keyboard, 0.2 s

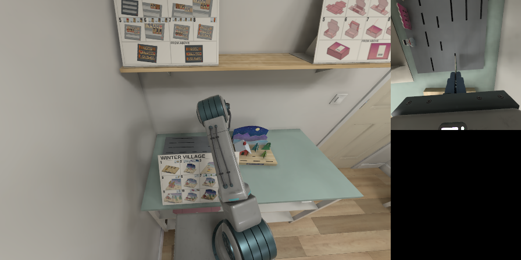R 138 674 661, 0 100 1, -5 -1 100, 2. Base. Head -3 43. Camera 810, 0 68 73, 100 0 0

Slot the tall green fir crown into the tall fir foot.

> d27 r29 w2 q6 x2
